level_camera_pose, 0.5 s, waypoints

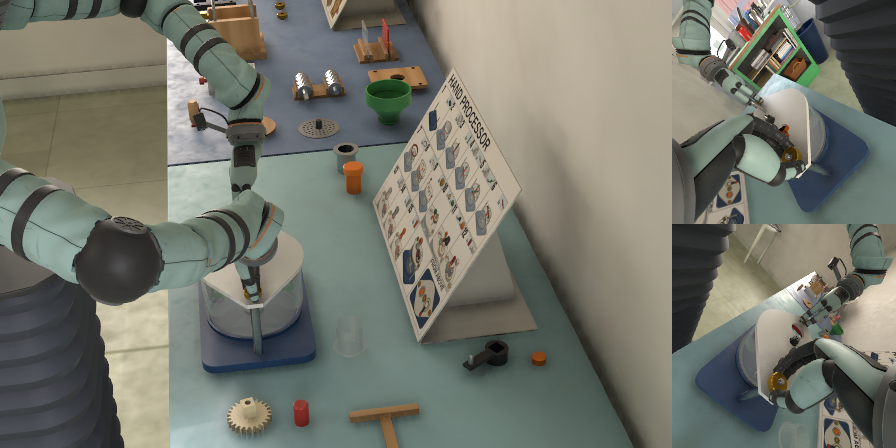R -161 946 1280, 0 100 0, -8 0 100, 18, tips 9 24 103, 21 54 105, 6 56 105. L -186 946 1490, 0 100 0, -7 0 100, 18, tips 19 -25 104, 20 -56 106, 4 -53 105. Base. Camera 1082, -2 55 84, 100 4 0
R460736570500600500492500600018t500500500i500500500m500500500 L453737622500600500493500600018t500500500i500500500m500500500 B500500500

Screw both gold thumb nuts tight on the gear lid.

R460736570500600500494500600004t508519493i498491497m499488495 L453737623500600500495500600003t493480493i498513496m500509496
